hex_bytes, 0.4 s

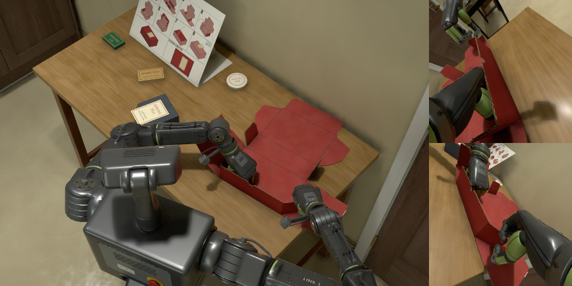R 241 1443 848, -6 96 27, -15 -28 95, 6, tips 16 17 107, 20 33 87, 6 43 74, -10 40 66, -22 39 60. L 67 1501 962, -3 100 3, -80 -4 59, 4, tips 16 -19 106, 19 -31 83, 6 -44 74, -10 -40 66, -21 -39 60. Base. Camera 1497, -1 80 60, 100 1 0

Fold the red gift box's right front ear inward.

8029C28C2A488007FDF258008008007F07BF763800800800800800800800800800800800800800800800F2A800800800800800800800800800800800800800800800800800800
